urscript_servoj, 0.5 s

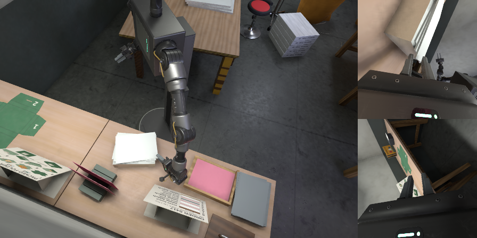R joints -50 30 -24 134 35 -19 -83, 259 -299 207, 87 0 -50, -50 0 -87, 22. L joints 10 58 -74 36 -24 87 -89, 240 515 83, 28 -90 -34, 10 -32 94, 22. Torso joints 937. Base. Camera 419 975 1386, -28 -44 -85, -91 41 8
servoj([-0.8793, 0.5279, -0.4252, 2.3383, 0.6144, -0.3333, -1.4448]) # right
rq_move(204) # right
servoj([0.1819, 1.0068, -1.2879, 0.6328, -0.4227, 1.5202, -1.5531]) # left
rq_move(204) # left
set_torso([0.937])
set_base([0.000, 0.000, 0.0000])

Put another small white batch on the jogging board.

servoj([0.1426, 1.0792, -1.2052, 0.7731, -0.4806, 1.4447, -1.5754]) # left
set_base([0.000, 0.000, 0.0003])
